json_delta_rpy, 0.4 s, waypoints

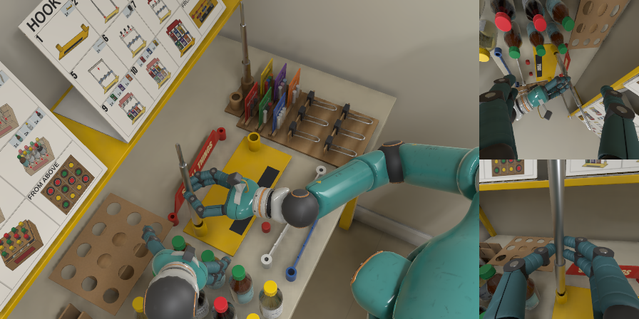R 569 -50 212, 96 17 -21, 17 -98 0, 8, tips 0 -13 145, 12 13 146, -12 12 146. L 481 94 303, 36 -54 -76, 93 12 35, 126, tips 0 75 145, 12 -74 147, -12 -74 147. Base. Camera 168 352 1208, 30 -44 -85, -88 -48 -6

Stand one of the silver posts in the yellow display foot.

{"right": {"position": {"x": -1.2, "y": 2.1, "z": -8.8}, "rotation": {"roll": -1.4, "pitch": -0.1, "yaw": 0.0}, "grip": 0.00, "thumb": {"thumb_x": 0.0, "thumb_y": 23.1, "thumb_z": -12.8}, "index": {"index_x": 0.0, "index_y": -19.2, "index_z": -8.4}, "middle": {"middle_x": 0.0, "middle_y": -18.1, "middle_z": -8.2}}, "left": {"position": {"x": 0.0, "y": -0.1, "z": -0.1}}}
